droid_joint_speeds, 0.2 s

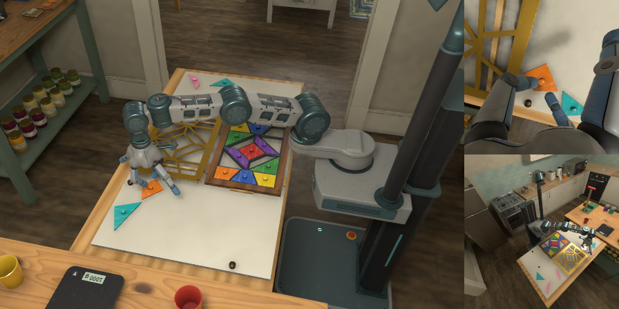R joints -3 -23 64 31 -1 85 -40, 710 246 916, 0 0 -100, 39 92 0, 25, tips 0 -22 158, 124 0 138, 0 22 158, -124 0 138. Torso joints 573. Base. Camera 242 1056 1894, 16 -70 -70, -98 -22 0

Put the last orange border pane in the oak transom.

[-0.01, 0.02, 0.00, 0.00, 0.00, 0.00, 0.00, 0.84, 0.000, 0.000, 0.000, 0.000, 0.000, 0.000, 0.000, 0.000, 0.000, 0.000, 0.000, 0.000, 0.000, 0.000, 0.000, 0.00]
